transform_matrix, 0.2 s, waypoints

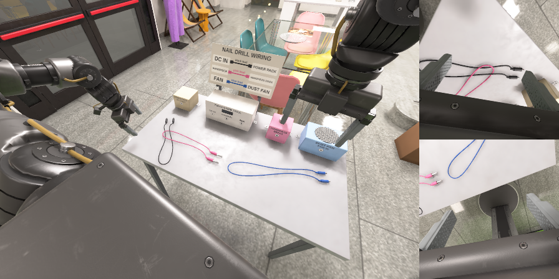R 456 7 1203, 0 0 -100, 0 -100 0, 110. L 360 635 945, 28 -6 -96, 78 60 19, 110. Camera 113 46 1471, 52 37 -77, 58 -81 0
right matrix: 1.000 0.000 0.000 0.456 0.000 -1.000 0.000 0.007 0.000 0.000 -1.000 1.203; gripper: 0.110
left matrix: -0.567 0.775 0.278 0.360 0.795 0.603 -0.060 0.635 -0.214 0.187 -0.959 0.945; gripper: 0.110

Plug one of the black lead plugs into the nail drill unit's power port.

right matrix: 1.000 0.003 0.000 0.457 0.003 -1.000 0.000 0.007 0.000 0.000 -1.000 1.202
left matrix: -0.318 0.903 0.290 0.391 0.940 0.341 -0.030 0.619 -0.126 0.263 -0.957 0.909
